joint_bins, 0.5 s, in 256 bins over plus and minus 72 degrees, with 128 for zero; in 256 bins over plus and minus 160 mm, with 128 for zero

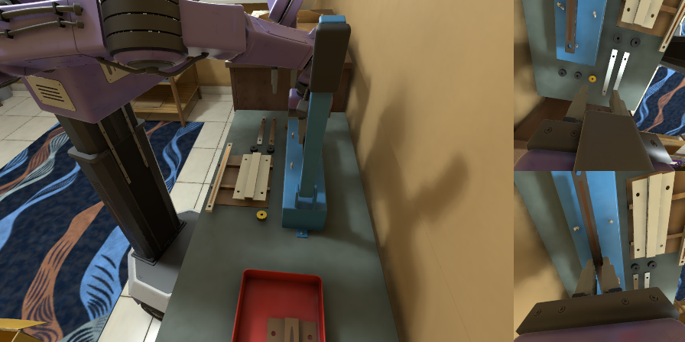R joints 99 -9 63 64 -45 -82 -15, 499 106 123, 0 0 -100, -96 -28 0, 15. L joints 144 64 26 132 -60 -78 3, 380 269 166, 0 0 -100, -96 -30 0, 42. Torso joints 773. Base. Camera 624 -451 524, -32 67 -67, 91 40 -4

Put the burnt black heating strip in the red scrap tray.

133 135 127 143 126 132 133 1 128 128 128 128 128 128 128 114 128 128 128 128
